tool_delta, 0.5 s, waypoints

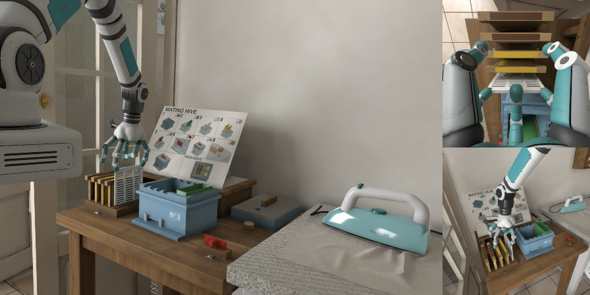R -317 255 1191, -12 99 9, 99 12 4, 91, tips 0 -83 147, 76 -24 147, 35 46 147, 12 -16 109, -55 -19 147. Base. Camera 1227, 1 15 99, 100 -5 0

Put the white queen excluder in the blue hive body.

R501499490500500500485i500500500m491492499r500500501l510505499 B500500500
